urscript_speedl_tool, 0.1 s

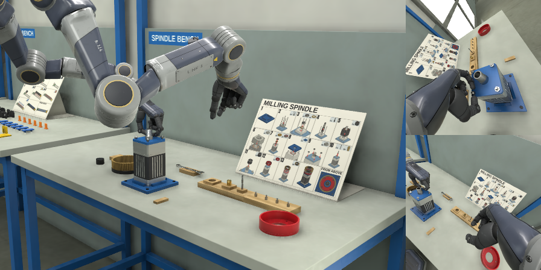R 41 229 1283, -29 94 17, 49 -1 87, 12, tips 15 28 125, 15 66 125, 6 44 74, -10 40 66, -21 39 60. L -177 374 1609, -1 100 1, -92 -1 39, 6, tips 17 -32 106, 23 -62 108, 7 -43 69, -10 -40 60, -22 -40 54. Base. Camera 1382, 0 22 98, 100 -1 0

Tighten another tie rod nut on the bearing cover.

speedl(in_tool([0.000, 0.000, 0.000, 0.00, 0.00, 0.00]), a=5) # right
rq_move(226) # right
set_thumb([0.000, 0.000, 0.000]) # right
set_index([0.000, 0.000, 0.000]) # right
set_middle([0.000, 0.000, 0.000]) # right
set_ring([0.000, 0.000, 0.000]) # right
set_little([0.000, 0.000, 0.000]) # right
speedl(in_tool([0.004, -0.006, 0.006, -0.01, 0.02, -1.68]), a=5) # left
rq_move(238) # left
set_thumb([0.000, 0.000, 0.000]) # left
set_index([-0.022, 0.002, 0.005]) # left
set_middle([0.000, 0.001, 0.017]) # left
set_ring([0.000, 0.000, 0.000]) # left
set_little([0.000, 0.000, 0.000]) # left
set_base([0.000, 0.000, 0.00])
